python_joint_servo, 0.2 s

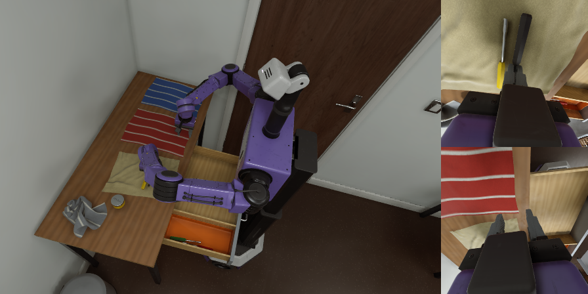R joints 68 50 102 119 38 113 -65, 422 -153 258, 0 -1 -100, -100 -8 0, 48. L joints 97 13 48 80 -56 -62 -12, 523 77 150, 0 1 -100, -100 -6 0, 6. Torso joints 844. Base. Camera 215 655 1365, 1 -58 -82, -97 -21 14
right.servo_j([1.179, 0.868, 1.775, 2.068, 0.658, 1.967, -1.128])
right.gripper.move(0.048)
left.servo_j([1.696, 0.233, 0.844, 1.397, -0.985, -1.084, -0.203])
left.gripper.move(0.006)
torso.move(0.844)
base.move(0.000, 0.000, 0.000)

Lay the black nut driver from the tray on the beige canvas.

right.servo_j([1.179, 0.867, 1.775, 2.068, 0.658, 1.968, -1.128])
left.servo_j([1.676, 0.231, 0.836, 1.384, -1.004, -1.054, -0.208])
left.gripper.move(0.004)
